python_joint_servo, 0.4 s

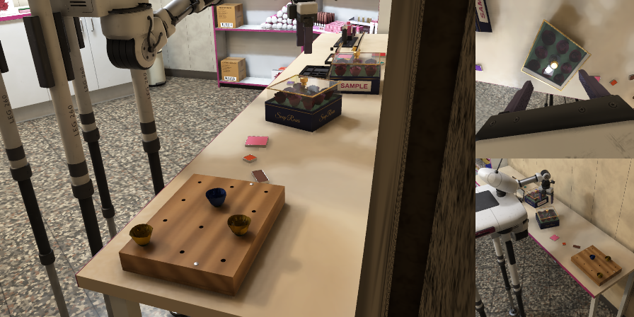R joints -92 106 75 102 71 100 134, 611 295 219, 0 0 -100, 53 -85 0, 90. Torso joints 639. Base. Camera 1050 -928 510, -43 78 -44, 89 46 -6
arm.servo_j([-1.608, 1.847, 1.316, 1.776, 1.239, 1.754, 2.345])
arm.gripper.move(0.090)
torso.move(0.639)
base.move(0.000, 0.000, 0.000)

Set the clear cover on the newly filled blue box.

arm.servo_j([-1.604, 1.858, 1.304, 1.761, 1.226, 1.768, 2.349])
